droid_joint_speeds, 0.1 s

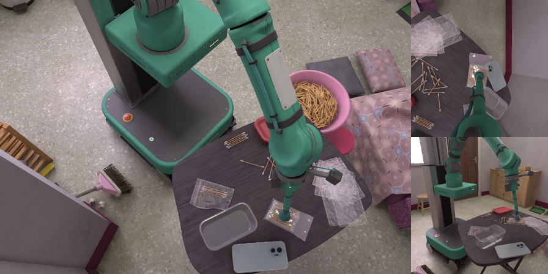R joints 13 28 25 79 -17 35 131, 720 -179 707, 30 -14 -95, 50 -82 28, 0. Torso joints 406. Camera 668 -443 1584, -28 30 -91, 73 68 0

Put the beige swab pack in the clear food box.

[0.15, -0.31, 0.15, 0.35, 0.10, -0.56, -0.57, 1.00, 0.000]
